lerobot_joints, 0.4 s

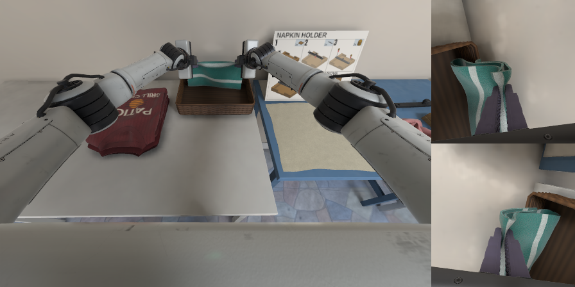R joints 78 6 -80 30 -125 27 -59, 853 -106 953, 84 18 -51, -52 0 -86, 8. L joints 78 6 -81 31 -130 28 -52, 851 99 953, 85 -17 -51, 51 1 86, 10. Torso joints 354. Base. Head 0 56. Camera 141 0 1311, 56 0 -83, 0 -100 0
{"right_j1.pos": 78.4, "right_j2.pos": 5.9, "right_j3.pos": -80.0, "right_j4.pos": 29.5, "right_j5.pos": -125.0, "right_j6.pos": 26.9, "right_j7.pos": -58.8, "right_grip.pos": 6, "left_j1.pos": 78.4, "left_j2.pos": 5.6, "left_j3.pos": -81.0, "left_j4.pos": 31.2, "left_j5.pos": -129.6, "left_j6.pos": 28.0, "left_j7.pos": -52.4, "left_grip.pos": 8, "t1.pos": 354.5, "forward.pos": 0.0, "left.pos": 0.0, "turn_left.pos": 0.0, "pan.pos": 0.0, "tilt.pos": 55.9}

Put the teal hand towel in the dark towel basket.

{"right_j1.pos": 78.1, "right_j2.pos": 8.6, "right_j3.pos": -80.7, "right_j4.pos": 35.7, "right_j5.pos": -126.7, "right_j6.pos": 31.5, "right_j7.pos": -54.4, "right_grip.pos": 3, "left_j1.pos": 78.0, "left_j2.pos": 8.2, "left_j3.pos": -81.1, "left_j4.pos": 36.3, "left_j5.pos": -128.4, "left_j6.pos": 31.8, "left_j7.pos": -52.3, "left_grip.pos": 5, "t1.pos": 354.5, "forward.pos": 0.0, "left.pos": 0.0, "turn_left.pos": 0.0, "pan.pos": 0.0, "tilt.pos": 55.9}
